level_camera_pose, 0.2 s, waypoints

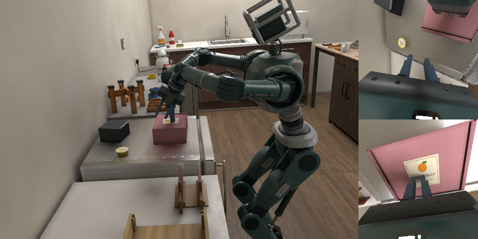R -70 528 1417, 0 100 -1, 5 1 100, 15. L -106 444 1266, -50 87 3, 87 50 -6, 30. Base. Camera 671, -3 35 94, 100 7 0
R482632604500600499505501600015 L474611567450587503587550494030 B500500500

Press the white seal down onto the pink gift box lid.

R479630604500600499505501600015
